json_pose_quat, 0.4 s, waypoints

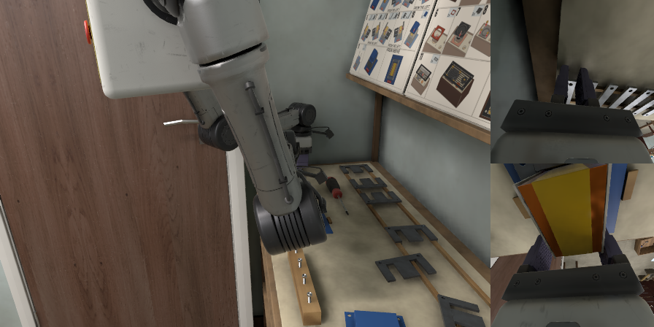R 274 83 43, 0 0 -100, -31 -95 0, 71. L 495 396 32, 0 0 -100, -30 -95 0, 15. Base. Camera -71 -700 489, 29 89 -34, 94 -33 -5
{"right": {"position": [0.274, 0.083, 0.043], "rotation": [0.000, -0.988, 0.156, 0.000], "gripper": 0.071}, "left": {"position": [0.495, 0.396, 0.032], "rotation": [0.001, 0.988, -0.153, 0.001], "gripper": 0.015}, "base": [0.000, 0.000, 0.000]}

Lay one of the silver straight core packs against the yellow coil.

{"right": {"position": [0.241, 0.042, 0.072], "rotation": [-0.001, -0.988, 0.156, 0.001]}, "left": {"position": [0.483, 0.357, 0.066], "rotation": [0.001, 0.988, -0.154, 0.001], "gripper": 0.000}}
